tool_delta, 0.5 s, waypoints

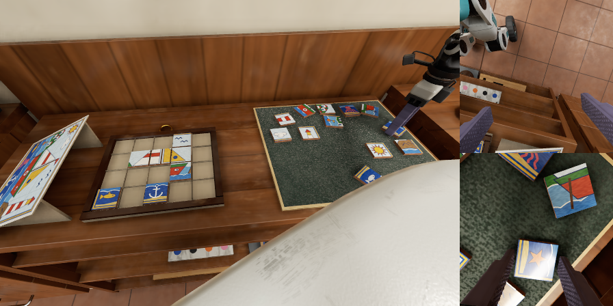R 549 439 483, 0 100 0, 81 0 59, 63. L -416 183 -75, 0 100 0, -87 0 -50, 128. Base. Head -30 50. Camera 466, 0 77 64, 100 0 0

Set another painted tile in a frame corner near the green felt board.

R500500500500500500482 L500500500 B500500500 E501499
